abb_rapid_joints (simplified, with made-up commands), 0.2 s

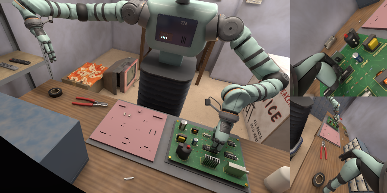R joints 2 80 18 88 144 -102 -31, 400 -500 202, -1 0 -100, 51 86 0, 81, tips 13 -10 103, 18 89 104, 3 90 105. L joints 27 60 -32 117 55 -81 75, 483 273 53, 0 0 -100, -100 1 0, 0, tips 18 -37 67, 13 -48 106, 6 -37 63. Torso joints 222. Camera 888 86 525, -76 -18 -62, -32 94 11
T_ROB_R: MoveAbsJ [2.5,80.3,18.0,87.8,144.0,-101.6,-31.0], v10, fine, tool0;
T_ROB_R: g_MoveTo 80.6;
T_ROB_R: Set_thumb [12.6,-10.4,103.3];
T_ROB_R: Set_index [17.8,89.0,104.3];
T_ROB_R: Set_middle [3.4,89.6,105.3];
T_ROB_L: MoveAbsJ [27.4,59.7,-31.8,117.3,54.7,-80.7,74.5], v10, fine, tool0;
T_ROB_L: g_MoveTo 0.0;
T_ROB_L: Set_thumb [17.8,-37.0,67.4];
T_ROB_L: Set_index [13.3,-47.5,106.3];
T_ROB_L: Set_middle [5.6,-36.9,62.9];
Set_torso [222.4];

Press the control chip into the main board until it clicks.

T_ROB_R: MoveAbsJ [2.4,80.2,18.0,87.8,144.0,-101.6,-31.0], v10, fine, tool0;
T_ROB_R: Set_thumb [12.6,-10.3,103.3];
T_ROB_L: MoveAbsJ [27.8,61.1,-30.9,118.8,56.9,-82.1,75.2], v80, fine, tool0;
T_ROB_L: Set_thumb [18.6,-37.4,68.0];
T_ROB_L: Set_index [14.3,-38.5,104.3];
T_ROB_L: Set_middle [5.7,-36.4,63.4];
